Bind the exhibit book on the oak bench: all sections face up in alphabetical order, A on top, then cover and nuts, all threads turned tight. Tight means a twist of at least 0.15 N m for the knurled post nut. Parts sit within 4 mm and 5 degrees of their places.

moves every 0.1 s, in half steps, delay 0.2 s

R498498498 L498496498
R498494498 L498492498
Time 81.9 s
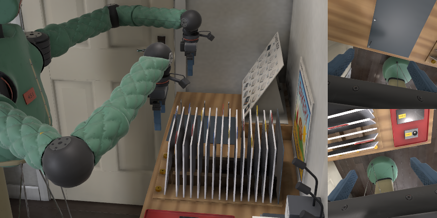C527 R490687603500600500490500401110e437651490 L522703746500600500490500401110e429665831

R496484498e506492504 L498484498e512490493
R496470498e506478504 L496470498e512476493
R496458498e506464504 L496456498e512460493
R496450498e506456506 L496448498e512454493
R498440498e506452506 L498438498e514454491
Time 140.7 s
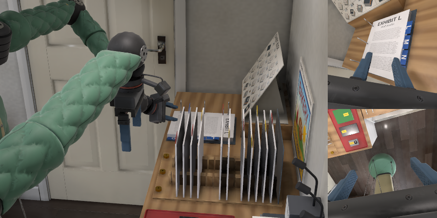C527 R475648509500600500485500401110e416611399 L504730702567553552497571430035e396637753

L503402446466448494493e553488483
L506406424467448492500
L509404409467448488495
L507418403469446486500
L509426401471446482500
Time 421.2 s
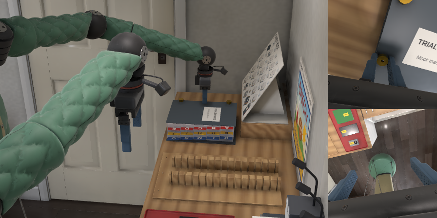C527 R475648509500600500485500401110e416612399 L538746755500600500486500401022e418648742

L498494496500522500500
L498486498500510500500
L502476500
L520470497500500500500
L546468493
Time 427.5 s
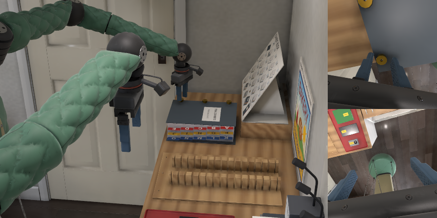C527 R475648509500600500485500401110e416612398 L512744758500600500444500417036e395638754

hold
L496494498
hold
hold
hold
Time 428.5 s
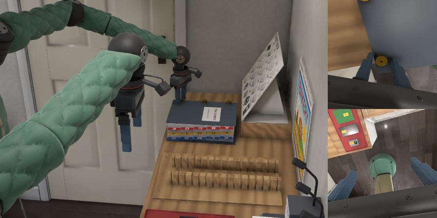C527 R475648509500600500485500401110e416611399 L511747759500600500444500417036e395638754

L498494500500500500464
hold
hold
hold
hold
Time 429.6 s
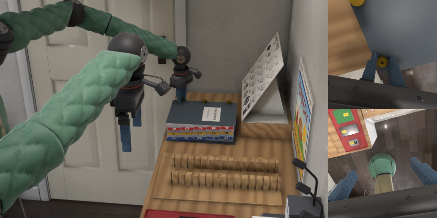C527 R475648509500600500485500401110e416611398 L512747758500600500432500427022e395638754

L498496498500522500500
L498496498500520500500
L498496498500520500500
L498496498500500500500
hold
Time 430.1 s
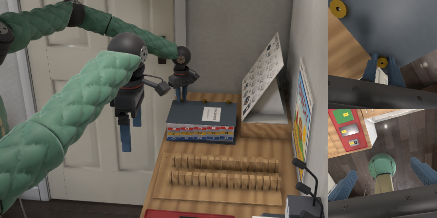C527 R475648509500600500485500401110e416611399 L512747758500600500416500446020e395639754

hold
hold
hold
L496496502500516500500
L494496504500536500500
L494496504500556500500
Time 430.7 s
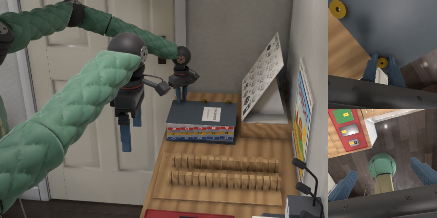C527 R475648509500600500485500401110e416611399 L512747758500600500416500446020e395639754

L494496504502566500500
L496496502502568498500
L496496500500566500500
L498496498500562500500
L498496496500554500514
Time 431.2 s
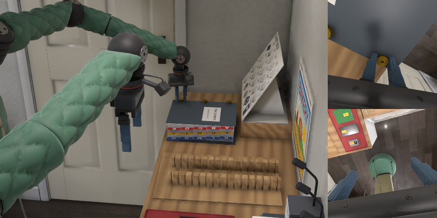C527 R475648509500600500485500401110e416611399 L511747759501600500400501491022e394639754

L496496496500536500500
L496494498500522500500
L498484498
L496470500
L490444501
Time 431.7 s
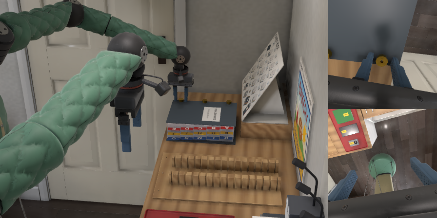C527 R475648509500600500485500401110e416611399 L511746759500600500403500526036e394639754

L478422501500500500508
L456402502
L434388506500500500515
L420382508
L414382509500500500506
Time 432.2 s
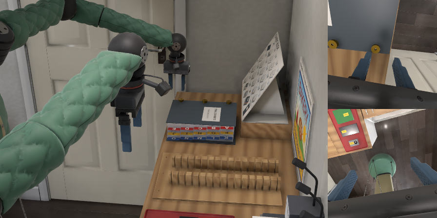C527 R475648509500600500485500401110e416611398 L505729760500600500403500526051e386632757

L412384509e417456513
L418392509500500500503e420462506
L436414508e444472503
L456442504e472486502
L480470499
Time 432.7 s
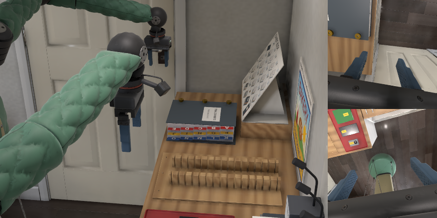C527 R475648509500600500485500401110e416612399 L485701762501600501403501526060e362617761

hold
hold
hold
hold
hold
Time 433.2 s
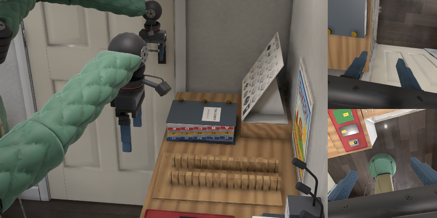C527 R475648509500600500485500401110e416611399 L481697763500600500403500526060e356615761

L494494498
L494494498
L496494498
hold
hold
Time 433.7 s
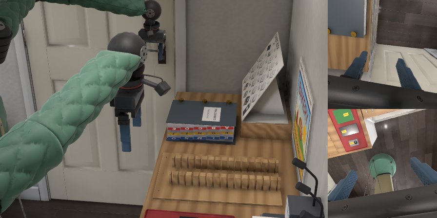C527 R475648509500600500485500401110e416611399 L481697763501600501403500526060e356614761

hold
hold
hold
hold
hold
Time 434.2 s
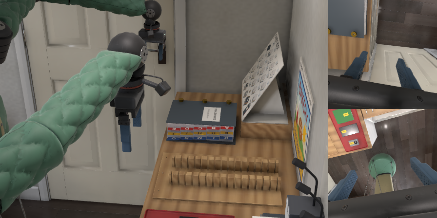C527 R475648509500600500485500401110e416611399 L481696763500600500403500526060e356614761

hold
hold
hold
hold
hold
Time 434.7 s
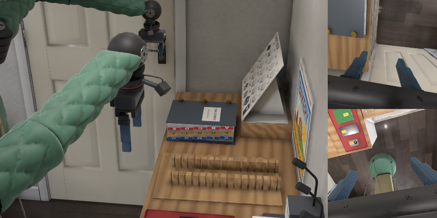C527 R475648509500600500485500401110e416611399 L481696763500600500403500526060e356614761

done
